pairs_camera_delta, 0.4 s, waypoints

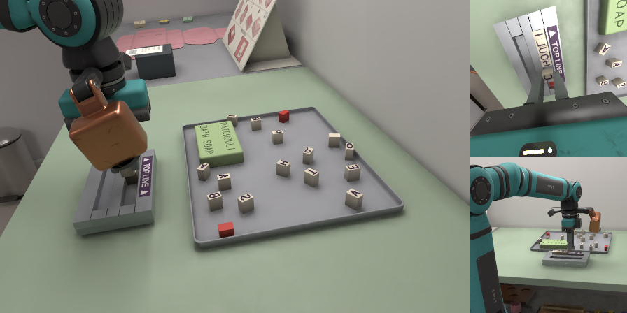R -171 9 544, 8 85 52, 98 -16 10, 19. Camera 349, -8 -85 -52

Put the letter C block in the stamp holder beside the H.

position x=+2 y=+20 z=+16 rotation rx=+0.0 ry=-0.3 rz=-0.2 grip=-19
